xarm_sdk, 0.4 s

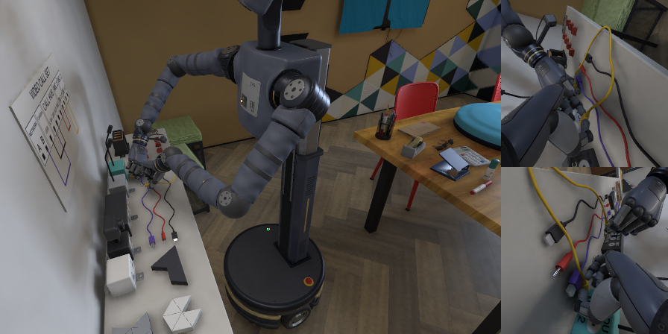R 532 -289 6, 57 2 -82, -4 100 0, 8, tips 18 30 107, 18 63 108, 6 43 74, -10 40 66, -21 39 59. L 492 -152 37, 59 -5 -80, 8 100 0, 1, tips 17 -35 107, 18 -58 108, 6 -45 63, -10 -43 56, -22 -42 51. Base. Camera 523 799 710, -37 -74 -57, -89 46 -2
right.set_servo_cartesian([532.3, -288.9, 6.1, 179.8, 34.9, -177.9])
right.set_gripper_position(69)
right.move_thumb(17.6, 30.4, 106.7)
right.move_index(17.7, 63.0, 107.9)
right.move_middle(6.3, 43.4, 74.0)
right.move_ring(-9.7, 40.2, 66.2)
right.move_little(-21.4, 38.7, 59.5)
left.set_servo_cartesian([491.8, -151.8, 36.8, -180.0, 36.4, 175.1])
left.set_gripper_position(11)
left.move_thumb(17.3, -34.9, 106.6)
left.move_index(18.4, -57.6, 107.6)
left.move_middle(6.4, -44.7, 62.7)
left.move_ring(-10.3, -43.1, 55.6)
left.move_little(-21.7, -41.5, 50.9)
base.move(0.0, 0.0, 0.0)

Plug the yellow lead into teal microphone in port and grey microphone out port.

right.set_servo_cartesian([532.1, -289.4, 7.1, 179.8, 35.0, -177.9])
right.set_gripper_position(9)
right.move_thumb(17.6, 35.4, 106.7)
right.move_index(18.7, 58.0, 107.9)
right.move_middle(6.3, 43.5, 73.5)
right.move_ring(-9.8, 40.8, 65.5)
right.move_little(-21.2, 38.6, 59.4)
left.set_servo_cartesian([491.8, -151.9, 36.8, -180.0, 36.4, 175.1])
left.set_gripper_position(0)
left.move_thumb(17.8, -41.0, 103.7)
left.move_index(19.2, -52.4, 104.8)
left.move_middle(6.4, -44.5, 62.8)
left.move_ring(-10.2, -43.2, 55.9)
left.move_little(-21.0, -40.7, 51.6)
